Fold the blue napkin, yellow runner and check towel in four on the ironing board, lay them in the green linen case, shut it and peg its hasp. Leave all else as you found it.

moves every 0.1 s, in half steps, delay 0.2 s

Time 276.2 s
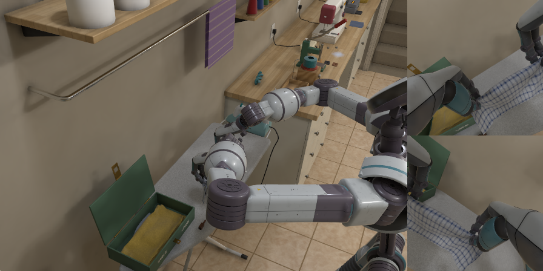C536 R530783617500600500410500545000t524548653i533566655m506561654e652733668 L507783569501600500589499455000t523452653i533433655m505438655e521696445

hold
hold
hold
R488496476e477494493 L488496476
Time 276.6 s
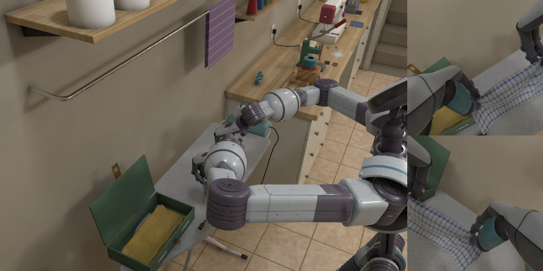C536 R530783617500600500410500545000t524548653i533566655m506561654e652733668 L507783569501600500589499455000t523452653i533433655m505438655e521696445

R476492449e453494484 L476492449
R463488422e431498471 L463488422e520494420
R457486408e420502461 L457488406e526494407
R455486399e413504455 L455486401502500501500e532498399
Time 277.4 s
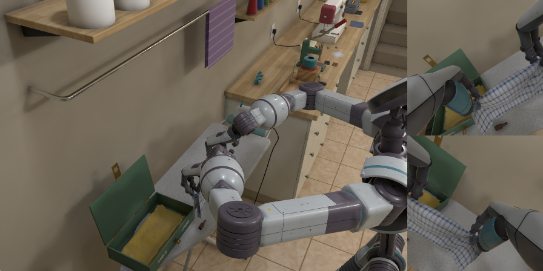C536 R518780593500600500411500545000t524548653i533566655m506561654e630733657 L496780544500600500589500455000t523452653i533433655m505438655e528696420

R453498386503500505500e412506424 L450500387503502505500e556516404
R453500384503502505500e416508418 L451502385e559520409
R451498385503502505500e419502413 L450498389503500505500e561520416
R450500387503500505500e423500410 L450500389503500505500e561518422
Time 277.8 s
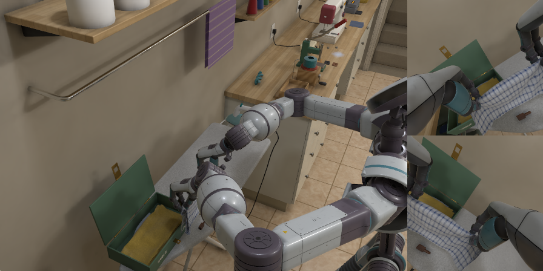C536 R508780570498600501411497545000t524548653i533566655m506561654e611734643 L485780522497600502589504454000t523452653i533433655m505438655e539699399

R453504392505500506500e431504410 L451504391503500505500e558520432
R460512411504500507500e446508423 L458514410502502507500
R468526434503500509500e465512442 L463526435504500507500
R473546471503500509500e485522466 L473544471504500507500
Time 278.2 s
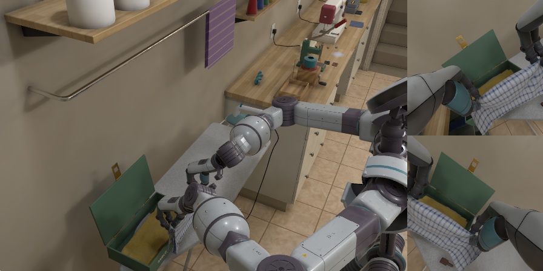C536 R498780547495600504411494545000t524548653i533566655m506561654e595735625 L475780499494600503589507454000t523452653i533433655m505438655e551703383

R475554501503500511500e500526485 L475552501503500509500
R469552520503500511500e505524497 L469552520503500509500
R461546526503500509500e503520497 L459546525503500509500
R455542526504500507500e502518494 L455542524503500509500
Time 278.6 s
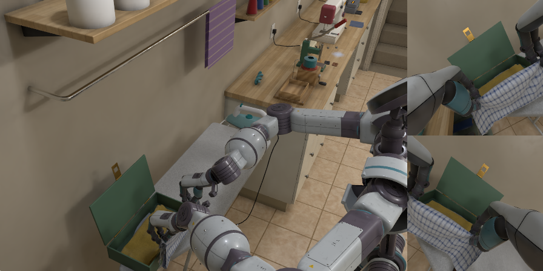C536 R491787538489599507412487546000t524548653i533566655m506561654e590738616 L468787491488599506588513454000t523452653i533433655m505438655e554706379

R453540524503500509500e502516492 L454540522503500509500
R456540522503500509500e501516490 L456540520506500508500
R458540523503500509500e501516490 L458538523506500508500
R460538523503500509500e499516489 L458536523503500509500
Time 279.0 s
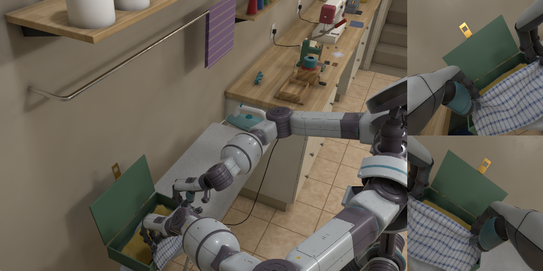C536 R482796543483598510413481545000t524548653i533566655m506561654e590742614 L459797496482598509587520454000t523452653i533433655m505438655e548708386

R459534525503500509500 L458534523503500509500
R460532523503498509500 L460532521505500510500
R463532520503498509500 L463532518505500510500
R464530516503500509500 L463528518505500510500
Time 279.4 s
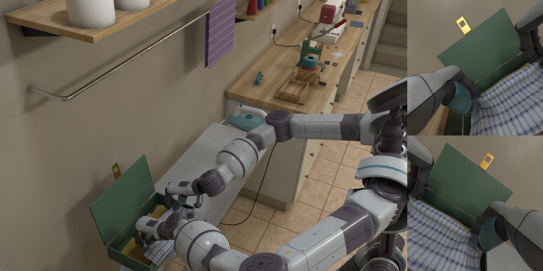C536 R473804548478597513414474545000t524548653i533566655m506561654e590745611 L449804501477597512585526455000t523452653i533433655m505438655e542711394

R466530517503500509500 L465530519504498507500
R468530517504500507500e496510486 L470530518504498507500
R472532517504500507500e498508487 L473530515504500507500
R477530514502500507500 L476530512504500507500
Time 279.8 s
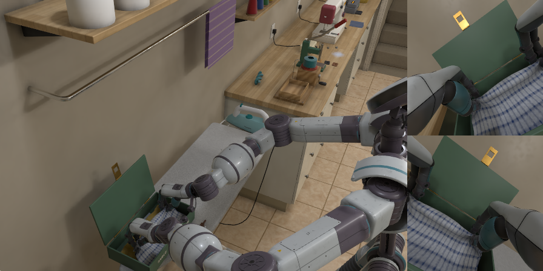C536 R466810552473595515416469544000t524548653i533566655m506561654e589748608 L443810504472595515584531456000t523452653i533433655m505438655e538718400

R480528511502500507500 L479528508502500507500
R485526508 L487526509
R490522505t501524490 L490520505501500502500i496518492m501510495
Rt500516493i497489495m500498497 L493508502t501483494i497510495m501503497
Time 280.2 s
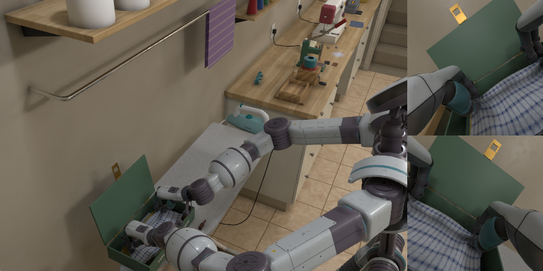C536 R459816555468593517417464543000t524548653i533566655m506561654e588751604 L436817508468593517583536457000t523452653i533433655m505438655e536724404

Rt498500498i498503499m500511500 Lt500500498i498497498m501490499
Rt498489500i498511499m500517500 Lt500511500i500486501m501486500
Rt498486501i498514500m500517501 Lt499514500i500488499m500487499
Ri499512500 L500502500t499513501i500490500m500489500
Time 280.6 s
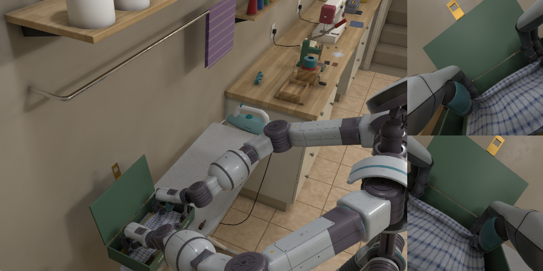C536 R458819556468593517417463543000t523548653i532567655m506562654e588752603 L435819508467593517582537457000t522452653i530432655m505436655e536726405

Rt500495500i499505500 Lt500505500i500497499m500494500
Rt500499500i500501500m500501500
Li500501500
hold
